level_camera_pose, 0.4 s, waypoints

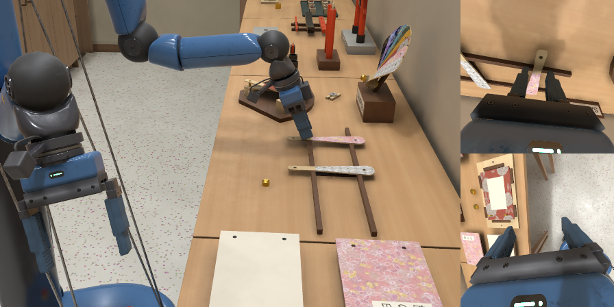R -188 442 583, 23 91 -35, -97 22 -7, 94. L 183 577 1248, 38 92 -3, 7 0 100, 36. Base. Camera 1435, 0 46 89, 100 0 0
R453611396523591465403522493094 L546644562538592497507500600036 B500500500

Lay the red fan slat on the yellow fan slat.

L546647562
